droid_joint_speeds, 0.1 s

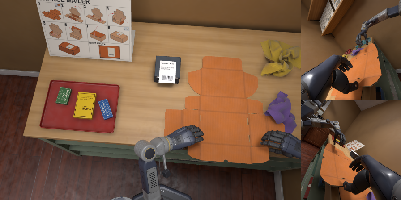R joints 49 57 -48 59 110 -96 -80, 529 -233 936, 6 53 -85, 10 84 53, 48, tips 17 17 124, 21 80 125, 4 80 125, -12 81 122, -28 83 109. L joints -67 22 83 124 40 -93 -55, 433 65 936, 35 -40 -85, -56 63 -53, 47, tips 17 -18 124, 21 -80 125, 4 -81 125, -12 -81 122, -27 -83 110. Torso joints 529. Base. Camera 191 168 1941, 32 12 -94, 37 -93 1

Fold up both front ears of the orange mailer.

[-0.04, -0.09, -0.05, -0.31, -0.07, -0.01, -0.36, 0.47, 0.000, 0.000, 0.000, 0.000, 0.000, 0.000, 0.000, 0.000, 0.000, 0.000, 0.000, 0.000, 0.000, 0.000, 0.000, -0.79, -0.33, 0.91, -0.17, 0.37, 0.32, -0.25, 0.46, 0.000, 0.000, 0.000, 0.000, 0.000, 0.000, 0.000, 0.000, 0.000, 0.000, 0.000, 0.000, 0.000, 0.000, 0.000, 0.004, 0.000, 0.000, 0.00]
